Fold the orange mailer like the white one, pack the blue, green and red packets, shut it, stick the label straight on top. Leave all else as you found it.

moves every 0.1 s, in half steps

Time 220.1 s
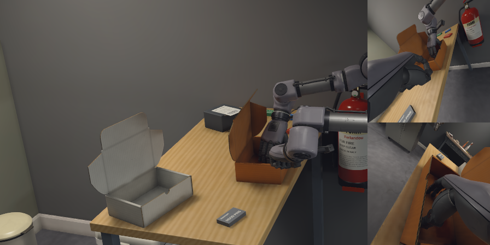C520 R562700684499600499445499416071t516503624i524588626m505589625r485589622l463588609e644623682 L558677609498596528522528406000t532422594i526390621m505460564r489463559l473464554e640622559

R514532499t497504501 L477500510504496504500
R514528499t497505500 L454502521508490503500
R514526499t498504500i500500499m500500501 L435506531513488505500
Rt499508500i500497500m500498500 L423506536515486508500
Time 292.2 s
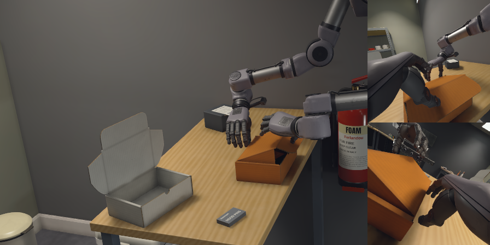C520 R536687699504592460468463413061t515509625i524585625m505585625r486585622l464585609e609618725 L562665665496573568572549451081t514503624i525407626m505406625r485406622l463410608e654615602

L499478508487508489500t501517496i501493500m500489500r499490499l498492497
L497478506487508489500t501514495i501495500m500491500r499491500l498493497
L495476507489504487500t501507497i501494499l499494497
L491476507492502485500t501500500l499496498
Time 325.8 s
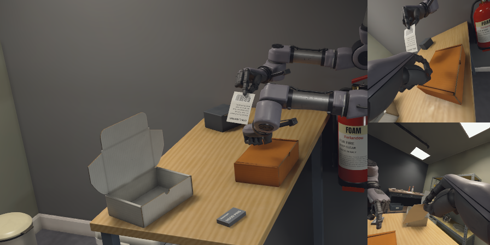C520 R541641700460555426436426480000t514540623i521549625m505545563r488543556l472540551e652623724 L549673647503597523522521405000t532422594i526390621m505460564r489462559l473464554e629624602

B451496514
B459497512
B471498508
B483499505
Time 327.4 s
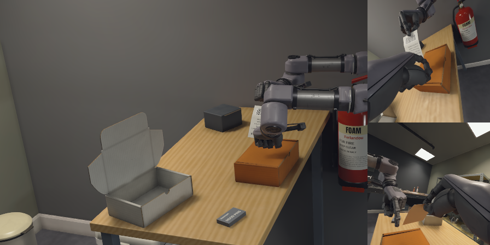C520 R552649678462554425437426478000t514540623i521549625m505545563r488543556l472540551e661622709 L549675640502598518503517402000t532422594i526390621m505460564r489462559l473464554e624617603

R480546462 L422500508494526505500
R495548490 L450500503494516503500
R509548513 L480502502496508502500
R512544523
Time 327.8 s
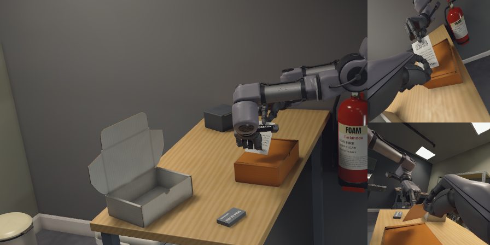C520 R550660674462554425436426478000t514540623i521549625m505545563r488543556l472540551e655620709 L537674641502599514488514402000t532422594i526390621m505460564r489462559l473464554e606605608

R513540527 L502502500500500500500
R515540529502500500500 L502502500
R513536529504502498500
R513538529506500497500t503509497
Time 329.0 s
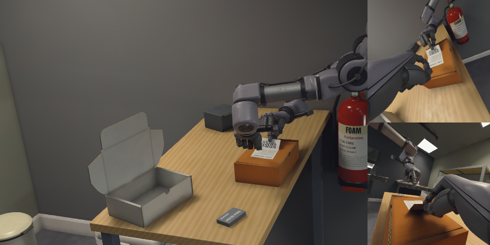C520 R556679685464561430434430473000t515540623i521549625m505545563r488543556l472540551e650618719 L537675641502599514488514402000t532422594i526390621m505460564r489462559l473464554e606605608

R502500500500502496500
R504500502497504494500
R506500503495506492500
R506500503497506492500
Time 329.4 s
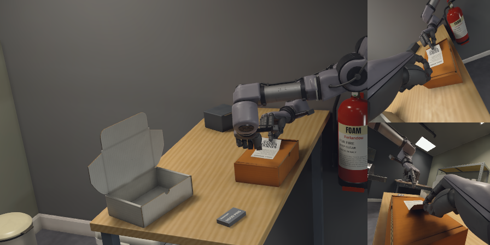C520 R556679686465561429430432476000t515540623i521549625m505545563r488543556l472540551e652619718 L537675641502599514488514402000t532422594i526390621m505460564r489462559l473464554e606605608

R504500502
hold
hold
hold
hold
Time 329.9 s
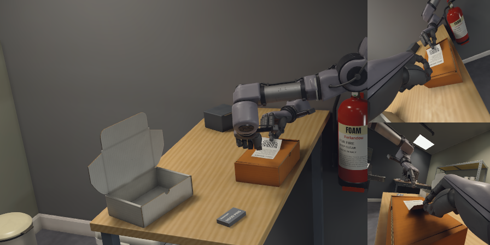C520 R557679686465562430429434477000t515540623i521549625m505545563r488543556l472540551e654620718 L537675641502599514488514402000t532422594i526390621m505460564r489462559l473464554e606605608

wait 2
R498500502
hold
R498500500
hold
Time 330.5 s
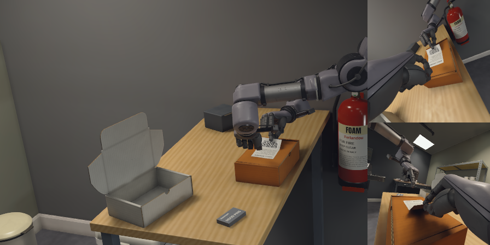C520 R557680686465562430429434477000t515540623i521549625m505545563r488543556l472540551e653620718 L537675641502599514488514402000t532422594i526390621m505460564r489462559l473464554e606605608

hold
L505512514
L513524529
L523538544500502500500
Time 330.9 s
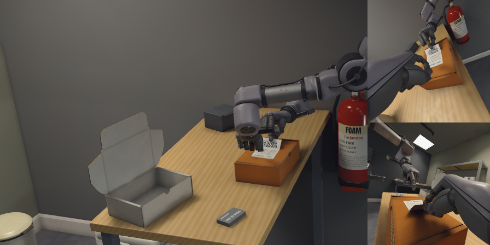C520 R557680686465562430429434477000t515540623i521549625m505545563r488543556l472540551e653620718 L539678645502599514488514402000t532422594i526390621m505460564r489462559l473464554e606605610

L525546550
L518542534
L508534515
L500524500
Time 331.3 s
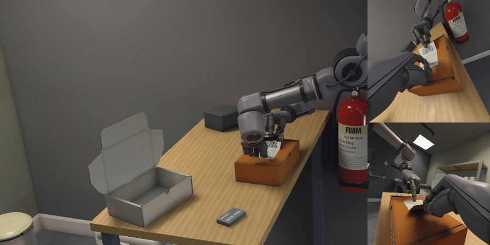C520 R557680686465562430429434477000t515540623i521549625m505545563r488543556l472540551e653620718 L542687651502599514487514402000t532422594i526390621m505460564r489462559l473464554e605603615

L498516498
L500512500
L502510500i500503501
Li500504502
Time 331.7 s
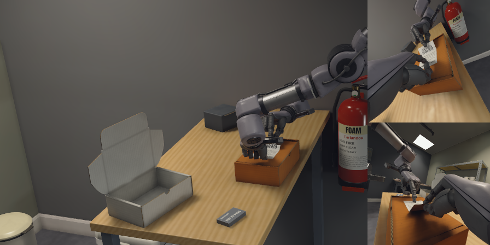C520 R556680686465562430429434477000t514540623i521549625m505545563r488543556l472540551e653620718 L542688651502599515487516402000t532422594i527387620m505460564r489462559l473464554e601600615

hold
Li499505502
Li499506502
L502506502
L500492500i499507503
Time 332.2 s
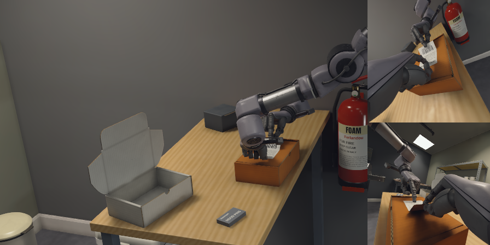C520 R556680686465562430429434477000t514540623i521549625m505545563r488543556l472540551e653620718 L542688651502599516487516402000t532422594i527388620m505460564r489462559l473464554e601600615

L502478504
L515478527
L523486550i500499499
L518504542i500496499
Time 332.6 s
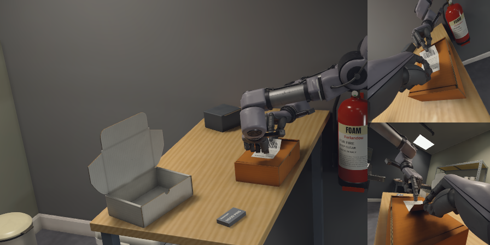C520 R557680686465562430429434477000t515540623i521549625m505545563r488543556l472540551e653620718 L545684656502599514488514402000t532422594i526394623m505460564r489462559l473464554e610607617

L508516519i500496499
L502518504i500498499
L502516502
L500512500
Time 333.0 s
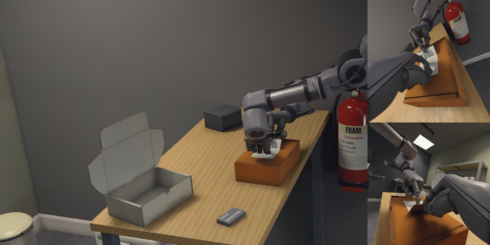C520 R556680686465562430429434477000t515540623i521549625m505545563r488543556l472540551e653620718 L546687659502599514488514402000t532422594i526390621m505460564r489462559l473464554e609606619

L500508498
L502508500
Li500502501
hold
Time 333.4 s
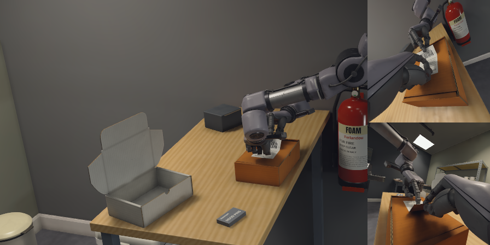C520 R556679686465562430429434477000t515540623i521549625m505545563r488543556l472540551e653620718 L546687659502599515487515402000t532422594i527388620m505460564r489462559l473464554e608605619

Li500503502
Rt502507498i499493497
Rt501502499i500498499 Li500504502
Rt500499500i500501500 L502506502
hold
Rt500499500i500501500
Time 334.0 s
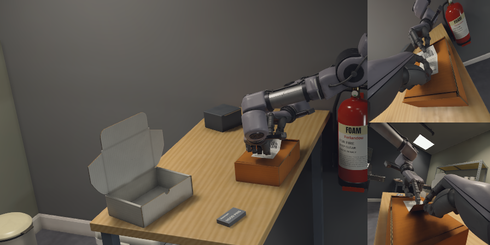C520 R556679686465562430429434477000t514539623i521550625m505545563r488543556l472540551e653620718 L546687659502599516487516402000t532422594i527389621m505460564r489462559l473464554e608605619

Rt500498500i500501500
Rt500496500i500503500
Rt501491500i501509500m500499503r500499503l500499502 Li500504501
Rt501489501i501510500m500499507r500499505l500499504
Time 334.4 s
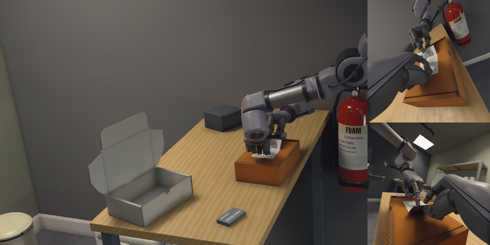C520 R556679686465562430429434477001t513534623i521556625m505544565r488542558l472540552e653620718 L546687659502599516487516402000t532422594i527389621m505460564r489462559l473464554e608605619

Rt502489501m500498507r500499505l500499504 Li500504501
Rt503490501m500500506r500499505l500499504
Rm500500505r500499504l500499504 Li500504502
Rt504493501r500499504l500499503
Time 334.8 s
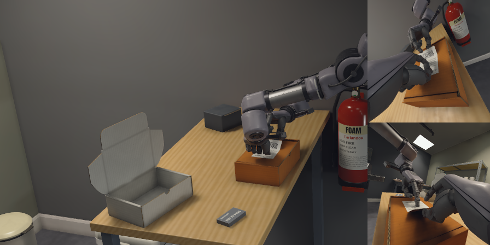C520 R556679686465562430429433477010t513527623i522561625m505543573r489541564l473538558e653620718 L546687659502599516487516402000t532422594i527389621m505460564r489462559l473464554e608605619

R504500498t504494502l500499502
Rt504495502r500499501
Rt504496502
R504502498t504497501 Li500504501
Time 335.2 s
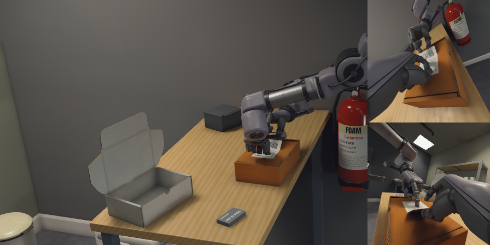C520 R556679686465562430429434477011t515526625i522561625m505543574r489540566l473538559e653620718 L546687659502599516487516402000t532422594i526390621m505460564r489462559l473464554e608605619

R502502496t504498501
R502500496
R502500496
Rt501499500
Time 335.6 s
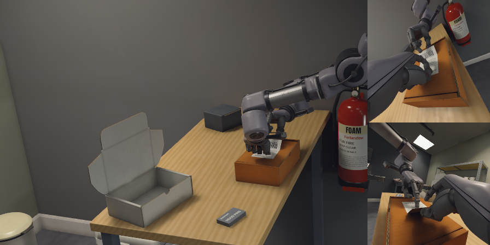C520 R555679686465562430429434477011t517526625i522561625m505543574r489540566l473538559e653620718 L546687659502599516487516402000t532422594i526390621m505460564r489462559l473464554e608605619

hold
Rt500499500 Li500505502
Rt499501500
Rt498503499
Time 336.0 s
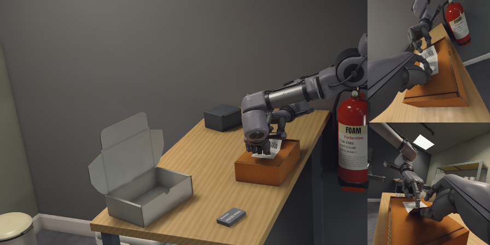C520 R556679686465562430429434477011t517527625i522561625m505543574r489540566l473538559e653620718 L546687659502599516487516402000t532422594i527389621m505460564r489462559l473464554e608605619

R500498502t498504499
R502494504t499504500
R505488508
R505484512
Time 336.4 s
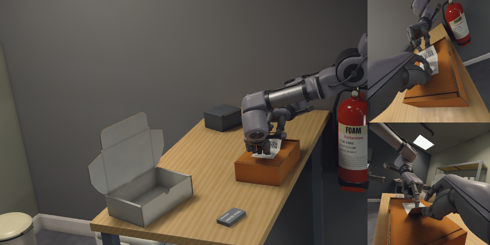C520 R556677687465562430429434477006t515531625i522561625m505543574r489540566l473538559e655620718 L546687659502599516487516402000t532422594i526390621m505460564r489462559l473464554e608605619

R506480515
R508480517
R512482523 Li499505502
R520482542
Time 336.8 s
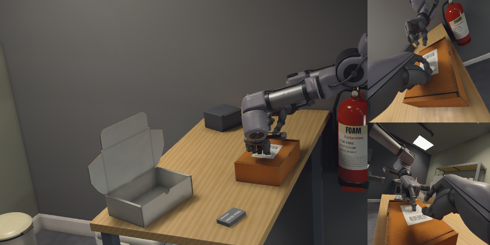C520 R558673691465562430429434477006t516531625i522561625m505543574r489540566l473538559e660622719 L546687659502599516487516402000t532422594i526390621m505460564r489462559l473464554e608605619

R528484559
R528488557 Li499506503
R520492540498500500500
R510496521
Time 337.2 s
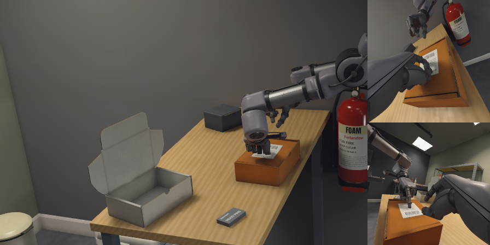C520 R563670702465562430429434477006t516531625i522561625m505543574r489540566l473538559e666622726 L546687659502599516487516402000t532422594i526390622m505460564r489462559l473464554e608605619

R503498508 Li500504502
hold
R500500500 Li500505502
L502506500i500505501
L502492500
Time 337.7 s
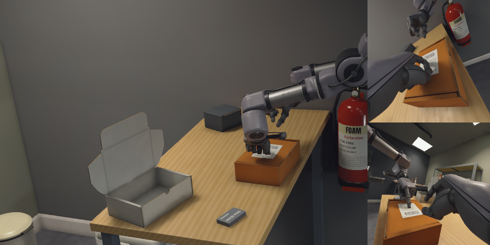C520 R563670702465562429429434478006t516531625i522561625m505543574r489540566l473538559e666622727 L546687659502599516487516402000t532422594i526390622m505460564r489462559l473464554e608605619

L505478506i500503501
L515478531i500502500
L524490556i500498499
L521506550500502500500i500497498
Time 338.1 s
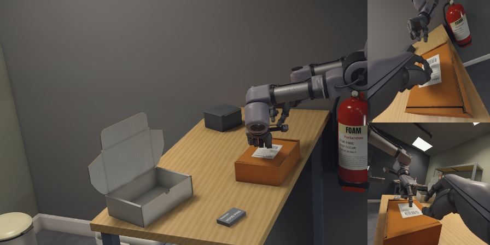C520 R564670702465562429429434478006t516531625i522561625m505543574r489540566l473538559e666622727 L549684665502599514487514402000t532422594i526393623m505460564r489462559l473464554e614609623

L511518525
L502520504i500498499
L500518502i500499500
L500512500
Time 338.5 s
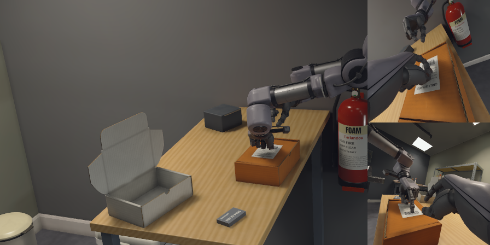C520 R563670702465562429429434478006t516531625i522561625m505543574r489540566l473538559e666622727 L550687668502599514487515402000t532422594i527389621m505460564r489462559l473464554e613607625

L502508500
L502508502
Li500502501
Li500502501
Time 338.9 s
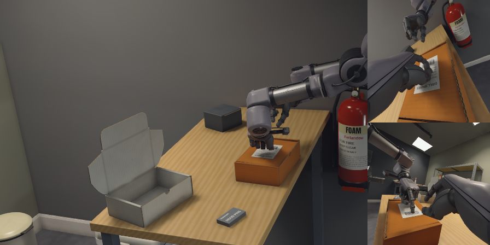C520 R563670702465562429429434478006t516531625i522561625m505543574r489540566l473538559e666622727 L550687668502599516486516402000t532422594i527389621m505460564r489462559l473464554e612606624

L502506500i500503501
R500498502t499498500i500502501 L502504500
R500488500t500495500i501506501 L502496500
R502478500t500491500i501509500 L502486500i500503502
R509472505t500490500i501510500 L500478498500500500500
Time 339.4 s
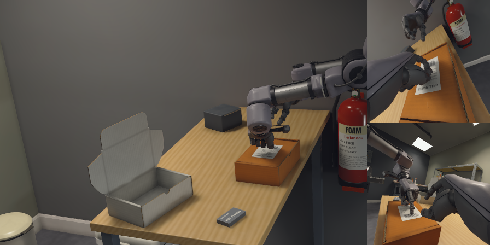C520 R564667702465562429429434478016t515524625i522569626m505543574r489540566l473538559e668622727 L550685668502599515487515402000t532422594i526391622m505460564r489462559l473464554e614608624

R520466516t500490500i501509500 L499470494i500500501
R544460534 L499468472i500499499
R565454547t500497500 L501468450
R576452552 L501464432i500499499
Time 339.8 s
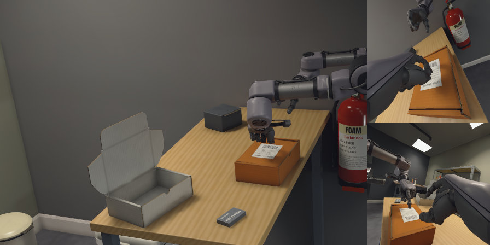C520 R574658710465562430428434477028t515517625i523576626m505543574r489540566l473538559e680622733 L550678661502599515487515402000t532422594i526391622m505460564r489462559l473464554e618611621

R574452553 L500458422
R561460542 L497458416
R541472528 L498460422
R518486514 L498468440
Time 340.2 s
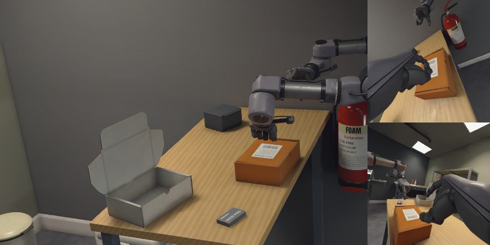C520 R586650718465562430428434477028t515517625i523576626m505543574r489540566l473538559e695617746 L550669644502599515487515402000t532422594i526390621m505460564r489462559l473464554e621615609

L498480462
R500500500 L500492482
hold
hold
hold
